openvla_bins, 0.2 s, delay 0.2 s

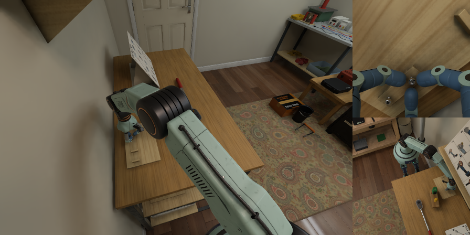R -237 99 828, 0 67 75, -87 37 -33, 16, tips 0 -16 132, 14 8 132, -14 8 132. Base. Head -16 48. Camera 702, 0 -67 -74

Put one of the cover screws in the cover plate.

128 128 128 128 128 128 12 128 130 128 126 127 128 130 127 128 128 128 128 128 128
